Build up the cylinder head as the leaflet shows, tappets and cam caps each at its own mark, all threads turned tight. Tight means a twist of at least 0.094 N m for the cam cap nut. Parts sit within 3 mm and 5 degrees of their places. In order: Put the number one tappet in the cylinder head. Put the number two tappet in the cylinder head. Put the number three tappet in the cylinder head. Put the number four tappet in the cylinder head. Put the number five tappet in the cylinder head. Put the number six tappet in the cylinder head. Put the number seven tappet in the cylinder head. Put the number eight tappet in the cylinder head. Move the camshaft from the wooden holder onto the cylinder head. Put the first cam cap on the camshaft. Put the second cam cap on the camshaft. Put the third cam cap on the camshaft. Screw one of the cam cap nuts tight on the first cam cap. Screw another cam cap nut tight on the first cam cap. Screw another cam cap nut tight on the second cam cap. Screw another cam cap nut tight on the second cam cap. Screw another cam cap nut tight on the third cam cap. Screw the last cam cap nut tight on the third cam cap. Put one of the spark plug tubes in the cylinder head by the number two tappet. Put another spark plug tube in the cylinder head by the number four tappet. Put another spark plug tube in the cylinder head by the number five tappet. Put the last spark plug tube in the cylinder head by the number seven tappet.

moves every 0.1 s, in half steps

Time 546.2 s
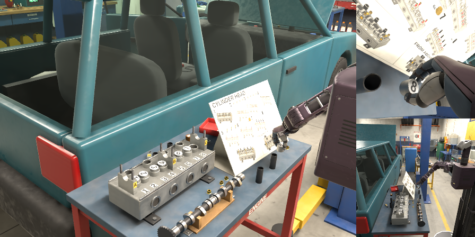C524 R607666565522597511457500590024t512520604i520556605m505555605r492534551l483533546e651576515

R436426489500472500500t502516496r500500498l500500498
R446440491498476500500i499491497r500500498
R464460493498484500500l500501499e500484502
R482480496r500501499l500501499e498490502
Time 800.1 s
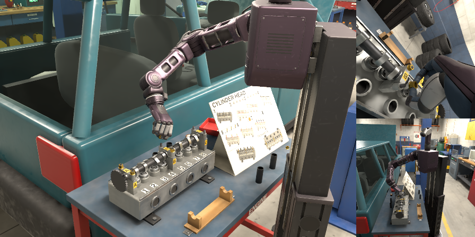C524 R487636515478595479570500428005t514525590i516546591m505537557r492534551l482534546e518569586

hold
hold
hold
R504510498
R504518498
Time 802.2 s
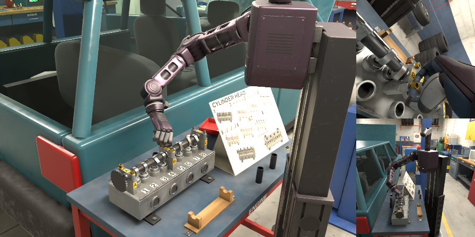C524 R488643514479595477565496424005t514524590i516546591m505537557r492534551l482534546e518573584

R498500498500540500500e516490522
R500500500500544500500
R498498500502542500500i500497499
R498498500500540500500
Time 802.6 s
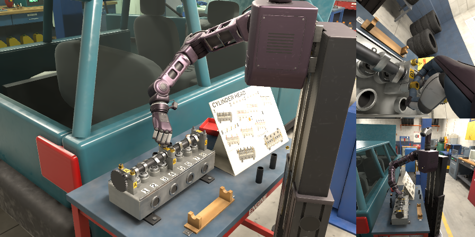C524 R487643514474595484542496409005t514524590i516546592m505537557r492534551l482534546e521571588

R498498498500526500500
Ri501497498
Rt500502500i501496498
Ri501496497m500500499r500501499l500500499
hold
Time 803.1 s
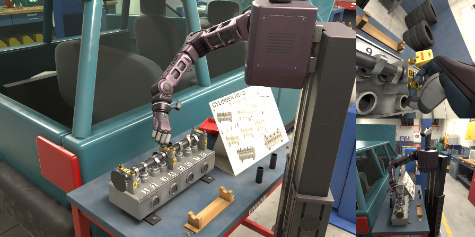C524 R487643514473595486534496406005t514525591i516546591m505537557r492535551l482534546e522570589

R500498500502502502500t500501499i500498499
R500494504506502504500t500499499i500499500m500500501r500499501l500500501
R506494502506500504500t500497500i500502500m500500501r500499501
R520496498t500496500
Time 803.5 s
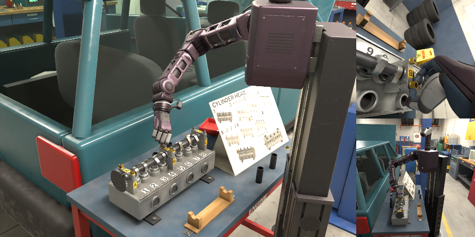C524 R487642515471595489534499406007t514523591i516549592m505537557r492534551l482534546e521569590

R522498502t500499500
R512500518t500503500i500503500e508488514
R486500520502500500500i499505500m500500503r500500502l500500501e500492504
R460500503m500500504r500499502l501499502
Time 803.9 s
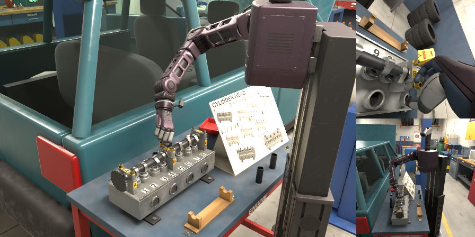C524 R489643518472595489534500406008t514524591i516552591m505537559r492534552l482534547e522567591

R456498479r500499502l501499502
R463496461r500500502l500499502
R487500468
R532504491m500500501l500500501
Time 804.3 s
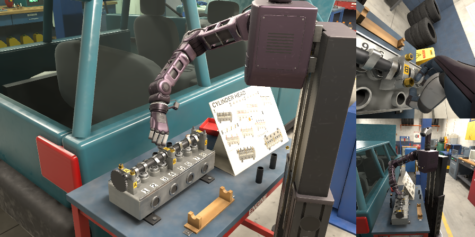C524 R485643513471595490534500406008t514525591i515554592m505537561r492534554l482533549e519569587

R546498519r500500501
R529496532
R498498524t502503499
R460500501t501501499e486500488
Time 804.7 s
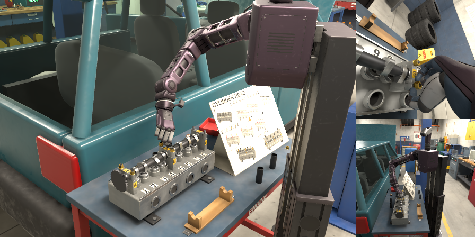C524 R489642518471595489534500406008t514525591i515554591m505537562r492534555l482533550e523568591

R456502477e472502474
R465500465
R502504472i500497500
R540500493i500499500
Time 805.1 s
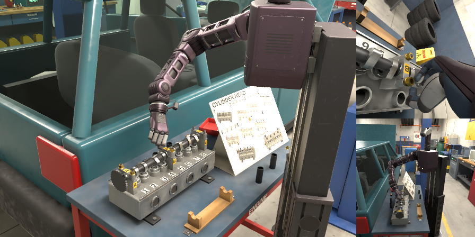C524 R485643513471595490534500406007t515525590i515553592m505537562r492534555l482533550e518568587

R548498517
R529498532t501501500
R494500524
R458500501
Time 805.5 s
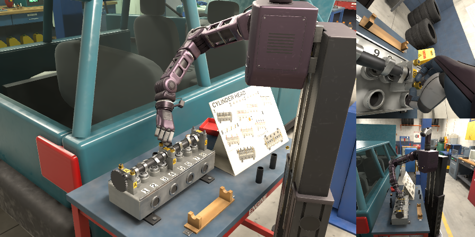C524 R489643518471595489534500406007t515525590i515554591m505537562r492534555l482533550e522567591

R456500477
R465498465e474500474
R504504474e486494488
R540500493
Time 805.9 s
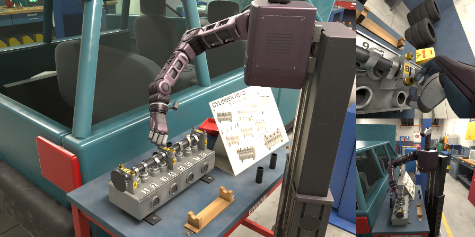C524 R485643513471595490534500406007t515526590i515554592m505537562r492534555l482533550e518568587

R546498517
R528498530
R496500524
R462500501
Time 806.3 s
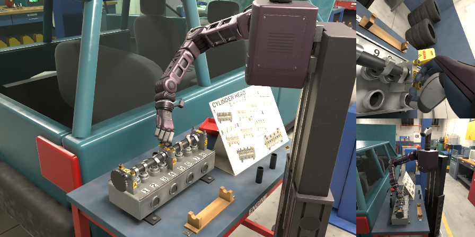C524 R489643518471595489534500406008t515525590i515554591m505537562r492534555l482533550e522567591

R456500479
R465498465
R502502472
R540500493e506490512
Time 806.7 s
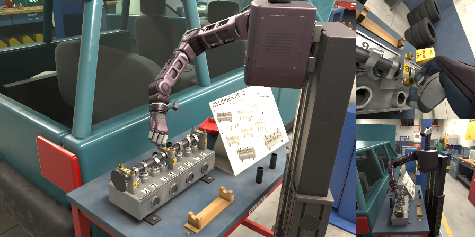C524 R485643513471595490534500406007t515526590i515554592m505537562r492534555l482533550e518568587

R548498517e518488526
R529500532e522488528
R494500524
R458500503
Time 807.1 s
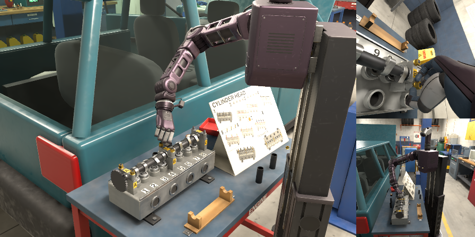C524 R489643518471595489534500406008t515525590i515554591m505537562r492534555l482533550e521566591

R456500477
R465498465
R504504472i500497499
R540502493
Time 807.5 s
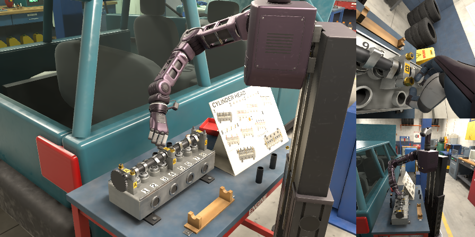C524 R485643513471595490534500406007t515526590i515553592m505537562r492534555l482533550e518567587

R548498517
R529498532
R496498524
R460500501
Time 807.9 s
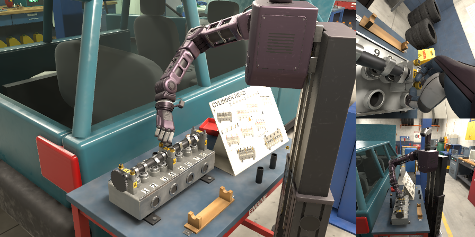C524 R489643518471595489534500406007t515525590i515554591m505537562r492534555l482533550e521567591

R456500479e474504474
R465498465e472500472
R502504472e486494488
R538502493e506492510
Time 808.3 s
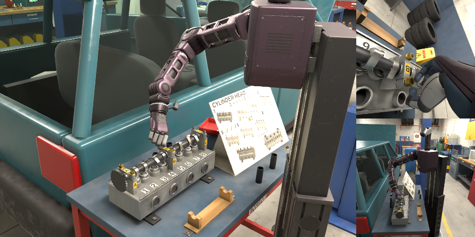C524 R484643513471595490534500406007t515526590i515553591m505537562r492534555l482533550e517567587

R546498517e520490526
R528498530e524492528
R494498522
R460500501
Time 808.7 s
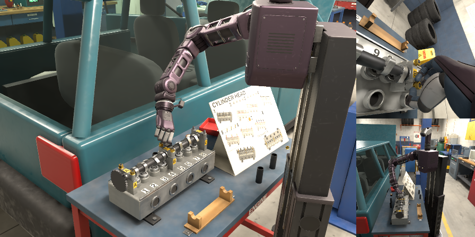C524 R489643518471595489534500406007t515525590i515554591m505537562r492534555l482533550e521566591

R454502487
R456500489i499499501
Ri500497500
Ri500499500
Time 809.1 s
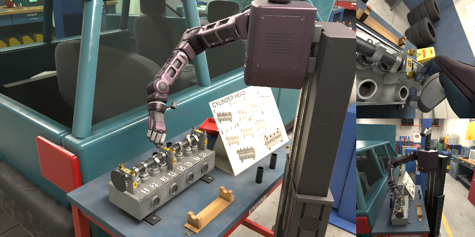C524 R482643516471595489534500406007t515526590i515553592m505537562r492534555l482533550e518567588

hold
hold
hold
hold
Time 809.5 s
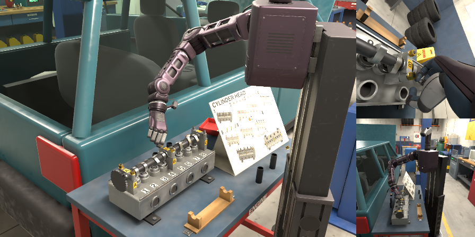C524 R483643516471595490534500406007t515526590i515553592m505537562r492534555l482533550e518567588

R500500496
hold
R502498496
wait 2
R506500484
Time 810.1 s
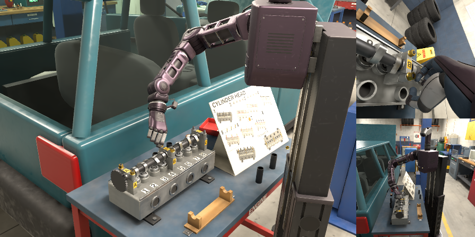C524 R483643516471595489534500406007t515526590i515553592m505537562r492534555l482533550e518567588

R514500472
R534500481
R548500503
R538500525
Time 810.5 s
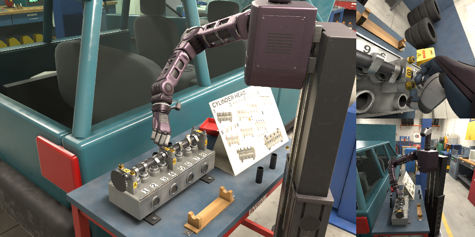C524 R487643514470595490534500406009t512523591i515553592m505537562r492534555l482533550e518566588

R516500530
R478498514e500500500
R454500491e482504480
R460500471e472502472
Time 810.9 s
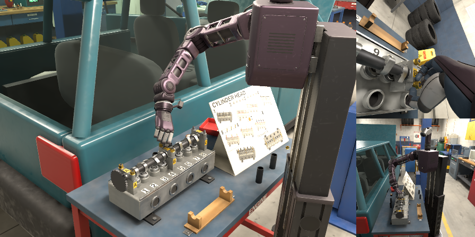C524 R487643517471595489534500406008t515526590i515555592m505537562r492534555l482533550e519566589

R483502466500500500500
R524502482
R548498505
R540498527
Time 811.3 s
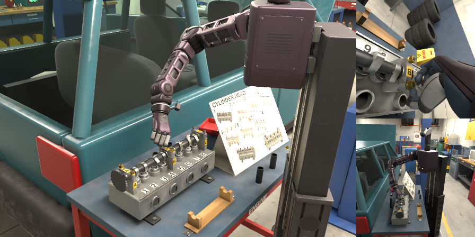C524 R487643514471595489534500406009t512524591i515553592m505537562r492534555l482533550e518566588

R516498530
R476498514
R452500489
R460502469
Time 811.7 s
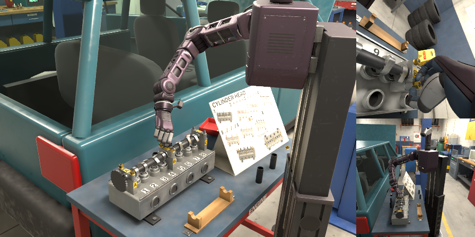C524 R487643517471595489535499406008t515526590i515556592m505537562r492534555l482533550e519566589

R483502466e476496476
R524502482
R548498505
R540498527
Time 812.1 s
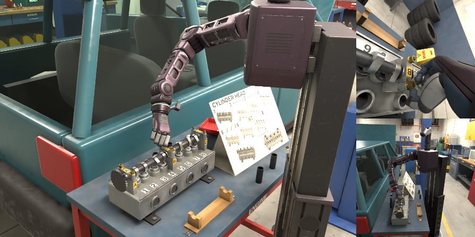C524 R487643514471595489534500406009t512524591i515553592m505537562r492534555l482533550e518565588

R516498530
R476500514
R454500489
R460500469
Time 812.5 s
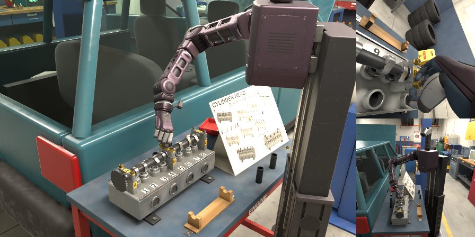C524 R487643517471595489535500406008t515526590i515556592m505537562r492534555l482533550e519566589

R483502466e476496478
R524502482
R548498505
R540498527
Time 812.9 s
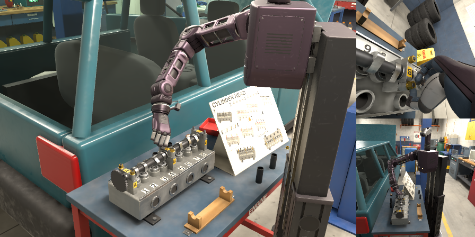C524 R487643514471595489534500406009t512523591i515553592m505537562r492534555l482533550e517565588

R516500530
R476498514
R452500491
R460500469
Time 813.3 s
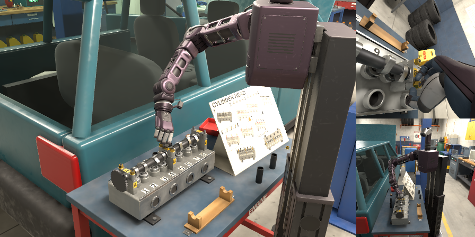C524 R487643517471595489535500406008t515526590i515556592m505537562r492534555l482533550e519566589

R485502466
R526502482e492488498
R548498505
R538498527
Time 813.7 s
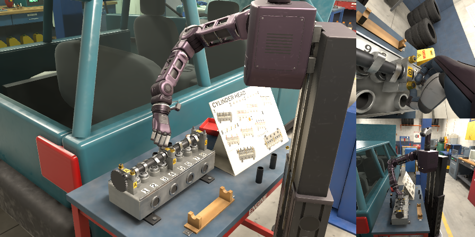C524 R487644514471595489534500406009t512524591i515553592m505537562r492534555l482533550e517565588

R514498530
R476500514
R454500491
R460500469
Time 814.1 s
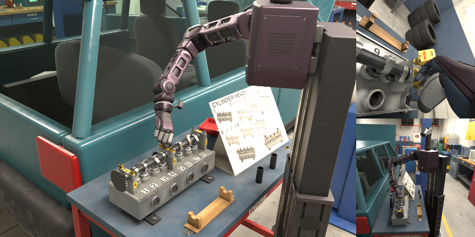C524 R488644517472595489535499406008t515525590i515554591m505537562r492534555l482533550e519565589

R483502466
R524502482e492488498
R548498505
R538496525
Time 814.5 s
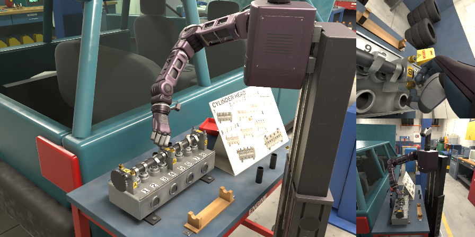C524 R487644514471595489534500406009t513524591i515553592m505537562r492534555l482533550e517564588

R514500528
R474498514
R454500491
R460500471
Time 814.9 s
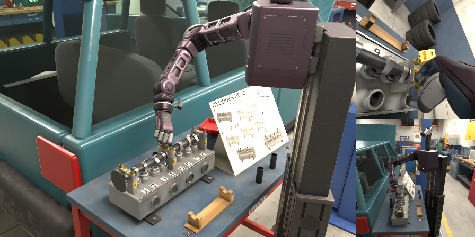C524 R489644517472595489535499406008t515525590i515554591m505537562r492534555l482533550e518565589

R477500466
R522502482e494490498
R548498505e508482516
R540498527
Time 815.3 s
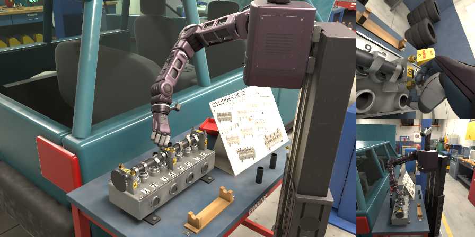C524 R486644513471595489534500406008t514525591i515553592m505537562r492534555l482533550e516564587

R516500530
R476498514
R454500491
R462500475
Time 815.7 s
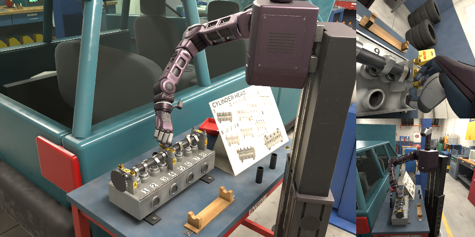C524 R487643517471595489535500406008t515526590i515556592m505537562r492534555l482533550e518565589

R484500476
R510500490
R520498502
R518498506
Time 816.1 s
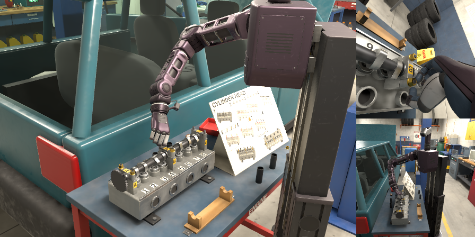C524 R486644515471595489534500406007t515526590i515553592m505537562r492534555l482533550e517565587

hold
hold
hold
hold
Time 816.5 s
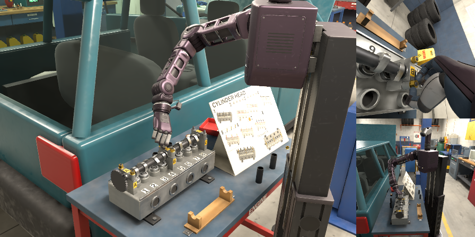C524 R487644515471595489534500406007t515526590i515553592m505537562r492534555l482533550e517565588

hold
R502500500
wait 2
R500500498
hold
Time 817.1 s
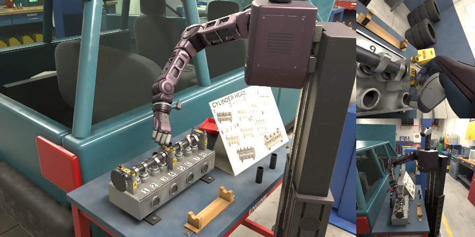C524 R487644516471595489534500406007t515526590i515553592m505537562r492534555l482533550e518565588

hold
R500500496506472492500t500499500i500501500
R500500496510444484500
R500500494512424480500e455510439
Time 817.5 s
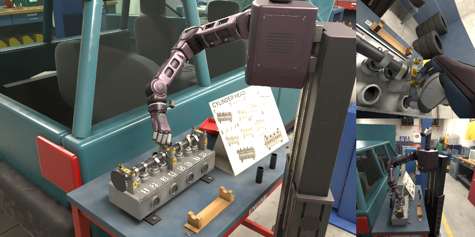C524 R487644515477597488549501413008t515525590i515554592m505537562r492534555l482533550e516566585

R500500494514422480500i500501500
R500498494518422482500
R500498496520422486500
R502498496522422488500e450484403
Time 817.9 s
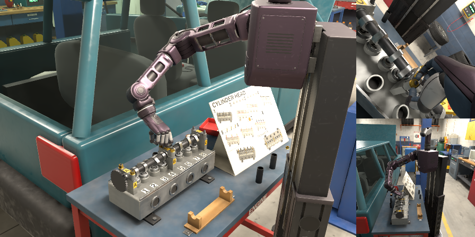C524 R487644515496600492589500454009t515525590i515555592m505537562r492534555l482533550e506567570

R502500498522428492500e454476405
R502498498516452494500
R502500498508478498500
hold
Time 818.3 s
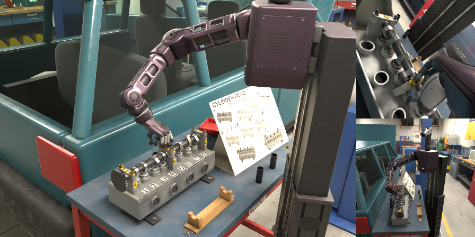C524 R487644515500600500598500480009t515525590i515555592m505537562r492534555l482533550e500564557

hold
hold
hold
hold
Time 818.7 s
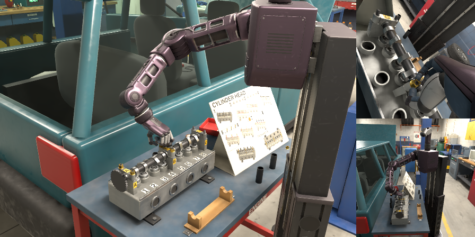C524 R487644515500600500598500481009t515525590i515555592m505537562r492534555l482533550e500564557

R502500496
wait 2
R504500498t500505500i500495500
hold
R504500498i501495500
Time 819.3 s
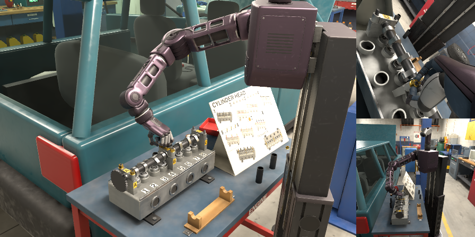C524 R488644515500600500598500480005t515527591i515552592m505537562r492534555l482533550e500564557

Rt500497500
Rt501506496i502492496m500500499r500500499
R502500498500504500500t502516490i503484489m500500497r500500498l500500498
R502500498500524500500t503523485i504480484l501500498
R500498500500548500500m500500497r500500497
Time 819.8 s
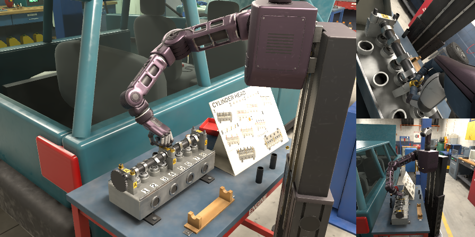C524 R488644515500600500597500476003t515528590i516550591m505537560r492534553l482533548e501564558

R502498500500562500500t503523485i504478484m500500497l501501498e515498548
R502498498500566500500r500500498l500500498
R502498498500566500500m500500497r500500498l500500498
R500500498500566500500
